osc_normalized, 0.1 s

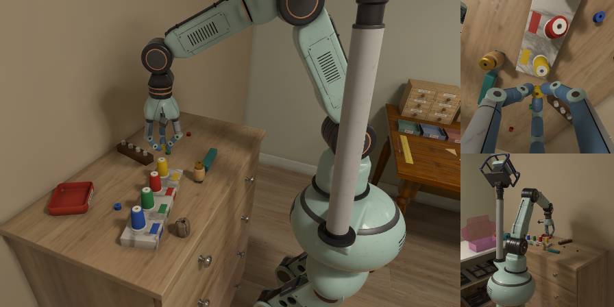R 412 275 115, 1 0 -100, 95 30 1, 13, tips 0 -14 146, 13 7 146, -12 7 146. Base. Camera -140 821 563, 44 -73 -52, -84 -55 6

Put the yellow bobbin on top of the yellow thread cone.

[-0.029, 0.040, 0.008, 0.000, 0.000, 0.000, 1.00, 0.000, 0.000, 0.000, 0.000, 0.000, 0.000, 0.000, 0.000, 0.000, 0.000, 0.000, 0.000]
